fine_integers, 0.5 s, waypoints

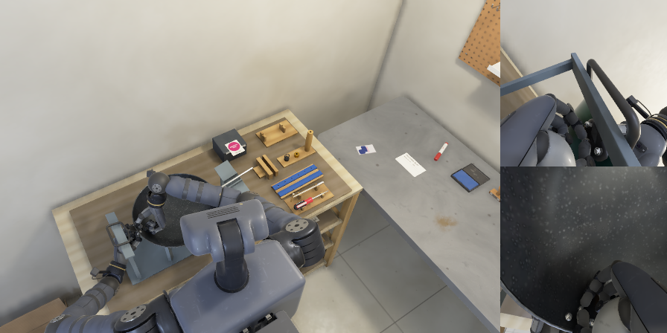R 528 109 167, -1 85 -52, -28 -51 -82, 0, tips 17 35 106, 19 54 108, 7 43 65, -9 40 58, -21 40 53. L 534 110 165, -1 -93 37, -100 1 0, 0, tips 18 -37 107, 19 -55 108, 7 -44 68, -10 -41 60, -22 -41 55. Base. Camera -295 184 1478, 52 -34 -78, -52 -85 2
52840,10899,16698,-21076,2943,1806,0,1680,3452,10628,1879,5386,10811,685,4338,6462,-943,4005,5770,-2142,3983,5271,53372,10969,16471,9232,-9242,13563,0,1796,-3656,10665,1914,-5488,10814,669,-4376,6808,-1027,-4077,6044,-2164,-4053,5462,0,0,0

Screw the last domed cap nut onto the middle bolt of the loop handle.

52998,10769,16471,-20910,-4283,-2786,394,1678,3264,10618,1782,6035,10792,634,4337,7158,-941,3967,6080,-2057,3890,5680,53354,10917,16488,9244,-9247,13563,0,1844,-3903,10559,1953,-5211,10686,666,-4376,6818,-999,-4053,6056,-2123,-4048,5456,2,0,2
